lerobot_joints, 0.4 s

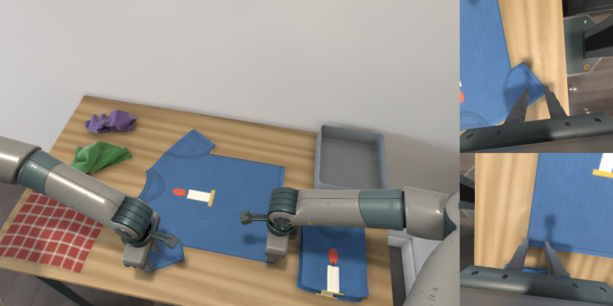R joints 95 35 -119 119 -100 66 -4, 497 -158 34, 0 0 -100, 100 0 0, 40. L joints 92 37 -118 134 72 -69 10, 411 158 34, 0 0 -100, -100 0 0, 40. Torso joints 707. Base. Camera 143 -81 961, 58 8 -81, 17 -98 2
{"right_j1.pos": 95.0, "right_j2.pos": 34.5, "right_j3.pos": -118.6, "right_j4.pos": 119.4, "right_j5.pos": -99.6, "right_j6.pos": 65.7, "right_j7.pos": -3.8, "right_grip.pos": 31, "left_j1.pos": 92.3, "left_j2.pos": 36.6, "left_j3.pos": -118.2, "left_j4.pos": 133.8, "left_j5.pos": 71.8, "left_j6.pos": -69.5, "left_j7.pos": 9.9, "left_grip.pos": 31, "t1.pos": 706.6, "forward.pos": 0.0, "left.pos": 0.0, "turn_left.pos": 0.0}

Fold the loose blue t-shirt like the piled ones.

{"right_j1.pos": 93.3, "right_j2.pos": 34.1, "right_j3.pos": -119.0, "right_j4.pos": 118.5, "right_j5.pos": -101.3, "right_j6.pos": 65.0, "right_j7.pos": -3.5, "right_grip.pos": 31, "left_j1.pos": 90.7, "left_j2.pos": 36.8, "left_j3.pos": -119.1, "left_j4.pos": 132.9, "left_j5.pos": 69.7, "left_j6.pos": -68.8, "left_j7.pos": 9.6, "left_grip.pos": 31, "t1.pos": 705.2, "forward.pos": 0.0, "left.pos": 0.0, "turn_left.pos": 0.0}
